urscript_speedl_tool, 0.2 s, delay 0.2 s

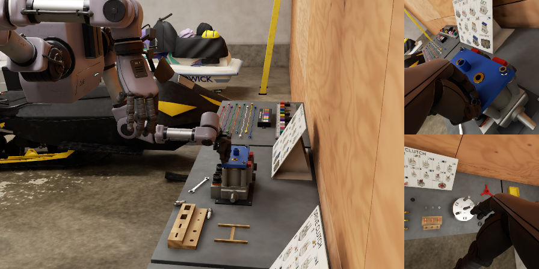R -161 301 1003, -36 89 29, 62 46 -64, 96, tips 15 -12 123, 26 105 124, 5 106 125, -16 106 122, -40 102 103. L 78 763 1824, 0 100 0, -45 0 -89, 9, tips 15 -33 124, 21 -59 126, 5 -55 125, -11 -40 66, -27 -38 59. Base. Camera 1753, -1 33 94, 100 2 0

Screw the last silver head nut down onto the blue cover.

speedl(in_tool([0.000, 0.000, 0.000, 0.00, 0.00, 0.00]), a=5) # right
rq_move(0) # right
set_thumb([0.000, 0.000, 0.000]) # right
set_index([0.000, 0.000, 0.000]) # right
set_middle([0.000, 0.000, 0.000]) # right
set_ring([0.000, 0.000, 0.000]) # right
set_little([0.000, 0.000, 0.000]) # right
speedl(in_tool([0.001, 0.002, 0.001, 0.00, 0.01, 0.12]), a=5) # left
rq_move(255) # left
set_thumb([0.002, -0.010, -0.005]) # left
set_index([-0.005, 0.009, -0.002]) # left
set_middle([0.000, 0.000, 0.000]) # left
set_ring([0.000, 0.000, -0.005]) # left
set_little([0.000, 0.000, 0.000]) # left
set_base([0.000, 0.000, 0.00])
